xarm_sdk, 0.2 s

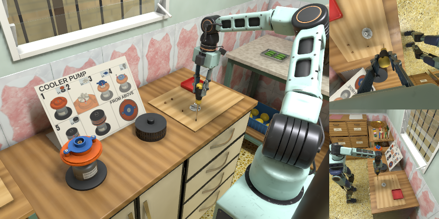R 494 -275 1034, 1 9 -100, -100 1 -1, 32. Base. Camera -81 547 1637, 56 -59 -59, -71 -70 3
arm.set_servo_cartesian([493.6, -274.6, 1034.0, -179.5, 5.0, -90.5])
arm.set_gripper_position(194)
base.move(0.0, 0.0, 0.0)

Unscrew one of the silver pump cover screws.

arm.set_servo_cartesian([492.6, -276.1, 1023.0, -180.0, 0.1, -90.6])
arm.set_gripper_position(135)
base.move(0.0, 0.1, 0.0)
